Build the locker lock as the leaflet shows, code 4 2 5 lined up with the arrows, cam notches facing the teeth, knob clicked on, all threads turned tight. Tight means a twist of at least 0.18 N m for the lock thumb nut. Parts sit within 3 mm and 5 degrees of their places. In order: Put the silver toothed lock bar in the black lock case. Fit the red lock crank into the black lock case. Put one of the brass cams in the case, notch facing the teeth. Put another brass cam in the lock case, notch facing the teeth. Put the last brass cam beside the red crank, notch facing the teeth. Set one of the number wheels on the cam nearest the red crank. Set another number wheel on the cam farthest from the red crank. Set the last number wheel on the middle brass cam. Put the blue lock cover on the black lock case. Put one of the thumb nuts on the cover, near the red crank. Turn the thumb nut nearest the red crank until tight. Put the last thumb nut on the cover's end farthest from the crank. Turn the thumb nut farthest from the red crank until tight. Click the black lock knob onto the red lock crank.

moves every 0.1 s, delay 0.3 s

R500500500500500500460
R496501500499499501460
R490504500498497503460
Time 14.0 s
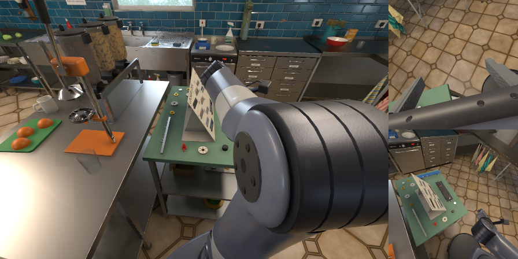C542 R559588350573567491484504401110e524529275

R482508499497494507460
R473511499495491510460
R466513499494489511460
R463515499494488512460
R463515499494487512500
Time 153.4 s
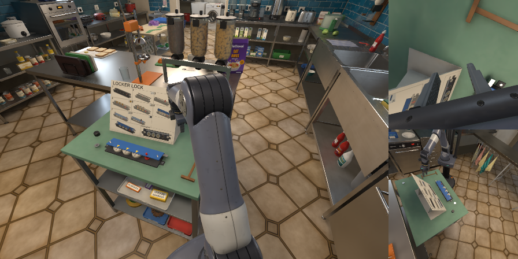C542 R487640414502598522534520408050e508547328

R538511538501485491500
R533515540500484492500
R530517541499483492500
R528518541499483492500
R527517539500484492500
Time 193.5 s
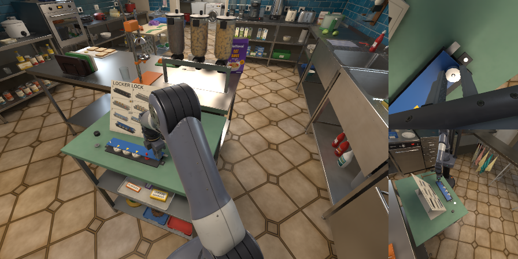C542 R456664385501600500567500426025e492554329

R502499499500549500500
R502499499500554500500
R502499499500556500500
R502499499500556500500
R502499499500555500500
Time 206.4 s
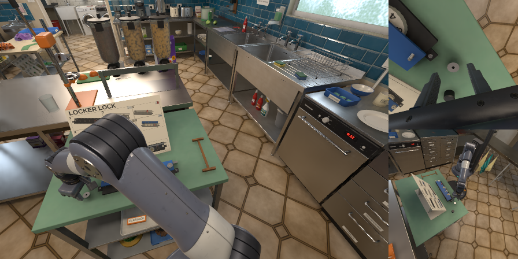C542 R391662336485599507489505401050e465556303

R498515501498499496500
R500513500
R501511500
R501506500
hold
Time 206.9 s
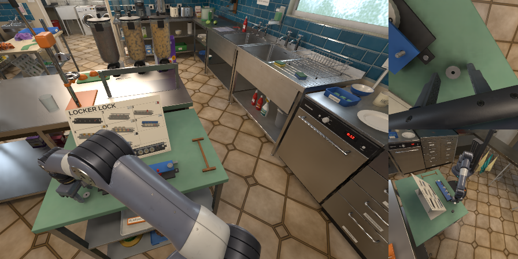C542 R388670337500600500491500400050e456569307

hold
R502499499500500500460
R502499499500500500460
R501499500500500500460
R501499500500500500465
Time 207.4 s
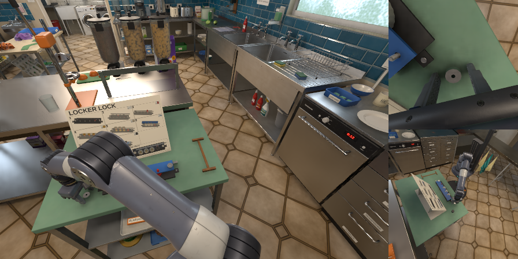C542 R388672337500600500491500400049e455571308

hold
hold
R501498499
R501492499
R501483500
R501470500
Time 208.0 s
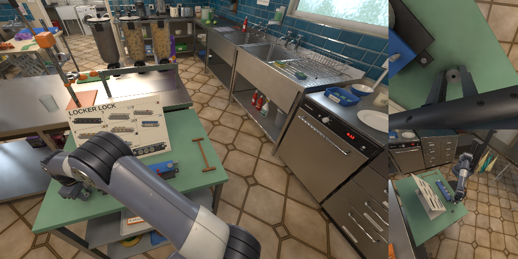C542 R388672337500600500491500400025e455571308

R502462501500499500500
R507465504500493500500
R512474508500487500500
R515484509500484500500
R516492510500484500500
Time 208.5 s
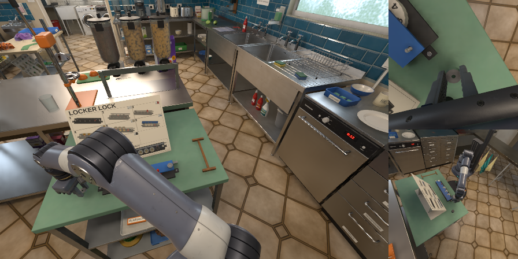C542 R388661337500600500492500400025e458566306

R517495511500483500500
R517495511500483500500
R516494510501483500500
R516494510501483500500
R515495509500485500500
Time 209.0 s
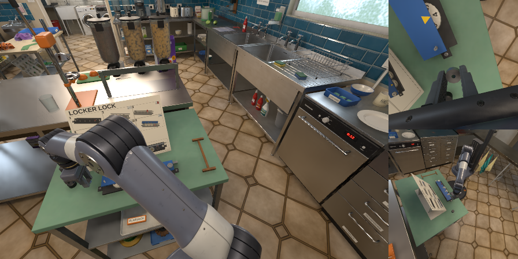C542 R395653342500600500517500401025e464560308

R514496508500487500500
R510497506500490500500
R506497503500494500500
R504498501500497500500
hold
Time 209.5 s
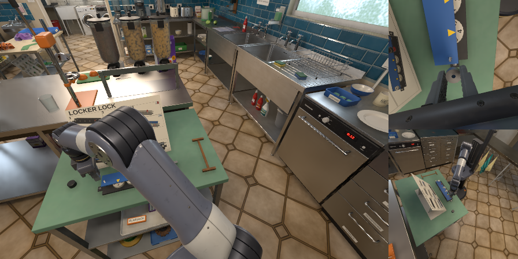C542 R403651348500600500548500413025e469556309

hold
R501499500
R501500500
R501505501
R500511501
R500517502
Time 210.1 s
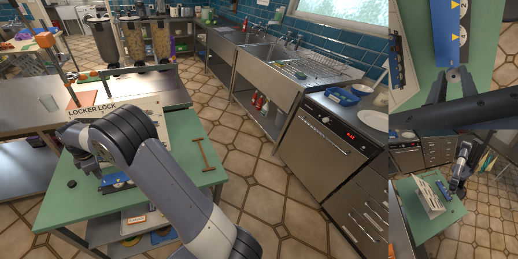C542 R405650349500600500554500416025e470555310

R500519502500500501500
R501516501
R502512500
R501508499
R501506499
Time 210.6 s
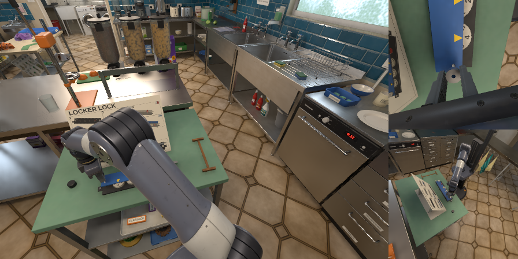C542 R404659350500600500554500416025e467559311

hold
R501500500
hold
hold
R501502500
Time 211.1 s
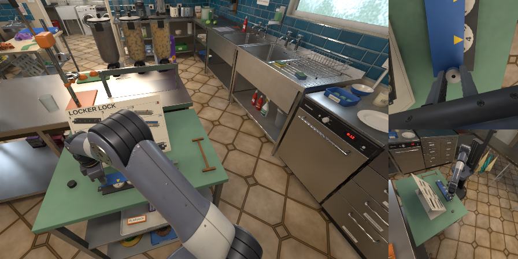C542 R404663350499600500554500416025e466560312

R501505500
R501504499
hold
R501502500
hold
R501502500500503500500
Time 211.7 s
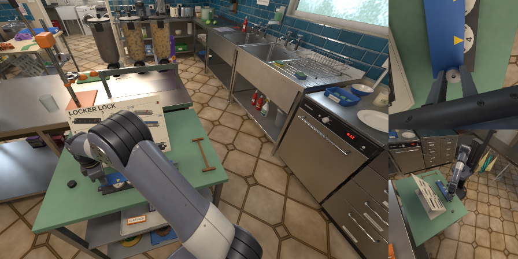C542 R404664350499600500554500416025e465561313

R501502500500522500500
R501502500500543500500
R501502500499553500500
R501502500499555500500
R501502501500554500500
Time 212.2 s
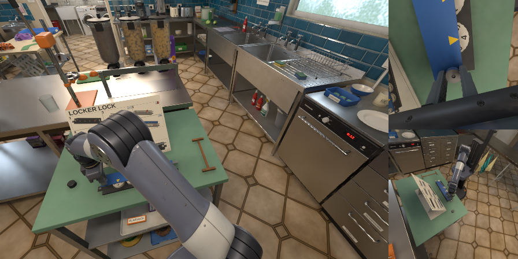C542 R404664350500600500533500406025e465561313

R501502501500555500500
R501502501500554500500
R501502502500555500500
R501502502500554500500
R501502502500555500500
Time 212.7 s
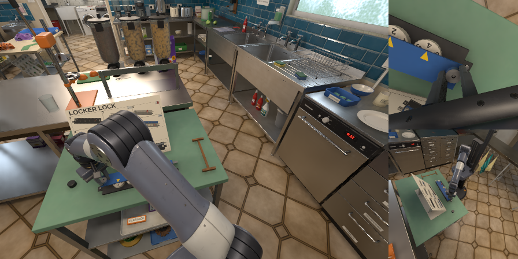C542 R404664350500600500446500416024e465561313

R502502502500555500500
R502502502500555500500
R502502502500554500500
R503502502500555500500
R503502502500555500500
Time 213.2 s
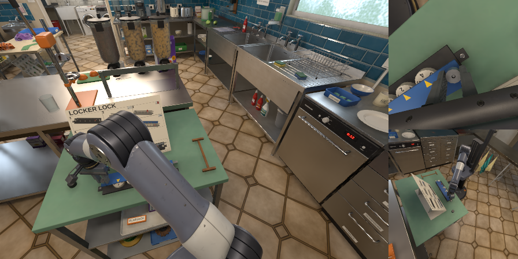C542 R404664349500600500401500513024e465561313

R503502502500555500500
R503502502500555500500
R504502502500554500500
R504502501500554500500
R504502501499551499500
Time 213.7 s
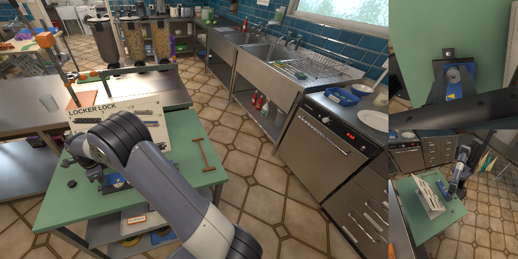C542 R404664350500600500460500592024e465561313

R504502501499532499500
hold
hold
hold
R504502500500501499510
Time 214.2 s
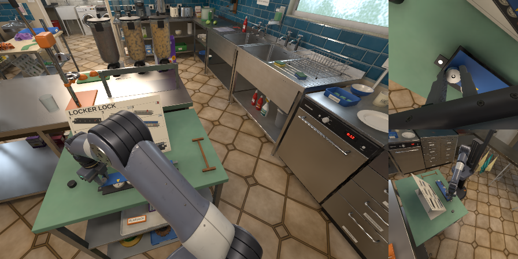C542 R403664350499600500535501594024e466561313

R504502500500501499509
hold
hold
R501499500500488500500
R501499500500467500500
R501499499500453500500
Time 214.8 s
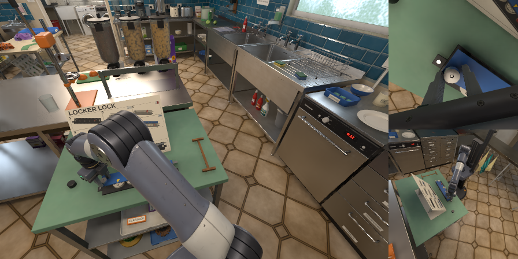C542 R404665350500600500537500593033e465561313

R501499499500448500500
R501499500500449501500
R501499500500449501500
R501498499501449500500
R501498499501448500500
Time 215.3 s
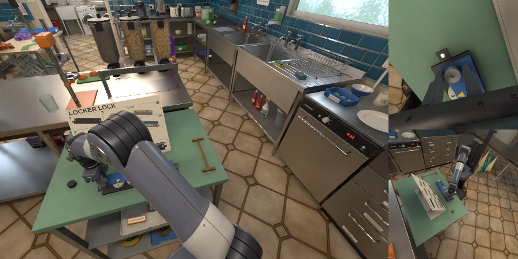C542 R404665350501600500476500597033e465562313

R501499500500449500500
R501499500500449500500
R501499499500449500500
R501499499500448501500
R501499500500449501500
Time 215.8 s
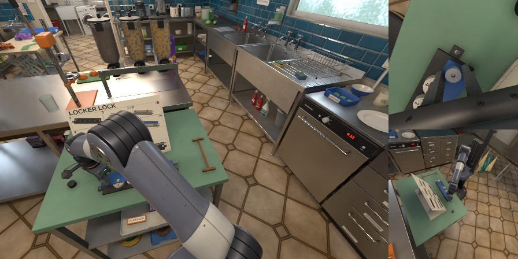C542 R404664350500600500406500534033e465561313

R501499500501449500500
R501499500501448500500
R501499499500449500500
R502498500500448500500
R501499500500448500500
